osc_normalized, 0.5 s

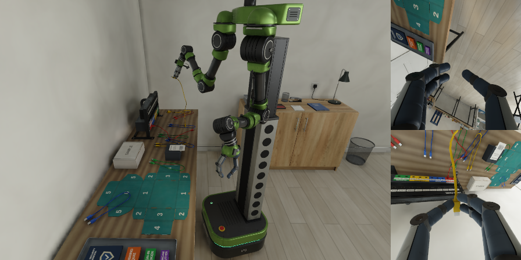R 350 -629 1269, 45 25 -86, -8 97 24, 6, tips 0 -11 145, 12 11 146, -12 13 147. L 281 427 1050, 33 34 -88, -94 6 -33, 22, tips 0 20 146, 12 -19 147, -12 -19 147. Base. Camera 598 1172 1706, -20 -86 -46, -97 23 -1

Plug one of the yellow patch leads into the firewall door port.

[-0.363, -0.245, 0.369, -0.188, -0.103, 0.289, 1.00, 0.000, 0.000, 0.000, 0.000, 0.000, 0.000, 0.000, 0.000, 0.000, -0.001, -0.002, 0.001, 0.000, 0.000, 0.000, 0.65, 0.000, 0.000, 0.000, 0.000, 0.000, 0.000, 0.000, 0.000, 0.000, 0.000, 0.000, 0.000]
